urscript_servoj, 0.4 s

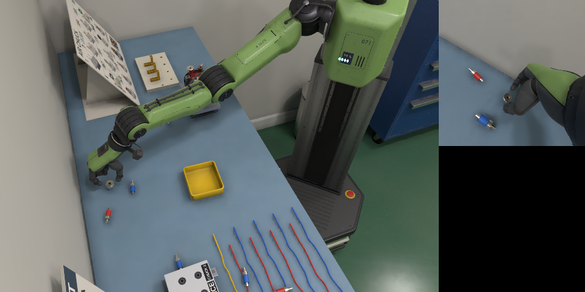R joints 57 31 39 -67 28, 668 -535 37, 0 0 -100, 65 -76 0, 24, tips 15 20 124, 16 74 125, 6 44 74, -10 40 66. Torso joints 651. Base. Camera 1115 22 927, -60 -27 -76, -42 91 1
servoj([0.9996, 0.5382, 0.6861, -1.1638, 0.4842])
rq_move(193)
set_thumb([0.015, 0.020, 0.124])
set_index([0.016, 0.074, 0.125])
set_middle([0.006, 0.044, 0.074])
set_ring([-0.010, 0.040, 0.066])
set_torso([0.651])
set_base([0.000, 0.000, 0.0000])

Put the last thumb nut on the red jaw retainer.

servoj([0.9920, 0.5330, 0.6507, -1.1195, 0.4858])
rq_move(192)
set_middle([0.006, 0.043, 0.074])
set_base([0.000, 0.000, 0.0005])
